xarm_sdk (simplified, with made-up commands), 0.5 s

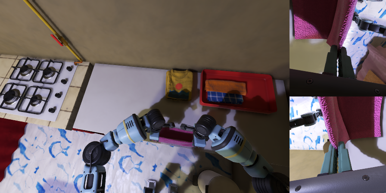R 501 -127 83, -35 1 -94, 94 -1 -35, 5. L 502 93 84, -35 1 -94, -94 1 35, 5. Base. Camera 455 60 898, 34 15 -93, 14 -98 -11
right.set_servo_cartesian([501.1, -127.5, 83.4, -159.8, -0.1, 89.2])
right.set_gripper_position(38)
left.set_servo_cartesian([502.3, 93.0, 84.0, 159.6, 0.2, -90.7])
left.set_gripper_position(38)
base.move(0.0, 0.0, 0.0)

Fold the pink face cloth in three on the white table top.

right.set_servo_cartesian([528.7, -127.7, 64.8, -150.6, 0.4, 89.2])
right.set_gripper_position(35)
left.set_servo_cartesian([528.2, 93.1, 65.2, 150.5, 0.1, -90.7])
left.set_gripper_position(33)
